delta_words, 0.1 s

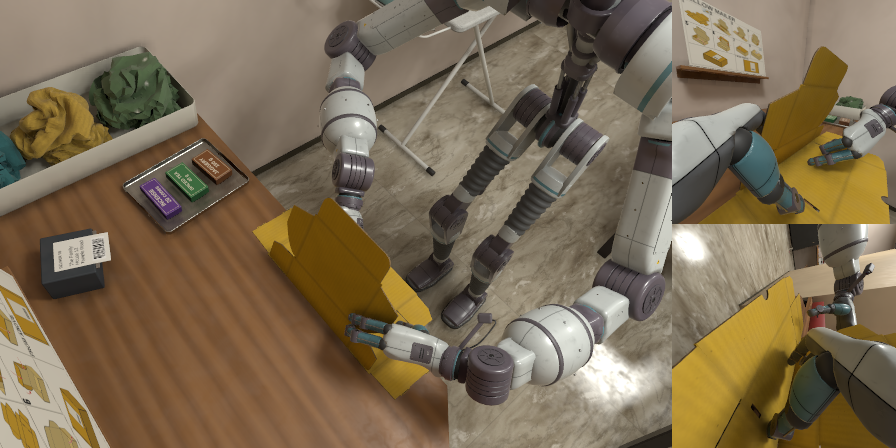R 86 1099 617, -57 68 -46, 62 -1 -78, 69, tips 17 -3 153, 19 120 154, 9 55 92. L 192 1038 470, -37 70 61, 92 37 13, 100, tips 21 2 154, 29 -118 154, 5 -118 154. Base. Camera 1895, 8 82 57, 100 -10 0

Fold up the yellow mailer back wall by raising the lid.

R down 9 away 2 tipnear 3 tipleft 5 close 18t505510502i503490502m500499497 L right 4 down 2 near 3 tipnear 8 cw 5 tipleft 1 close 1t500500500i500503501m500500500 B500500500
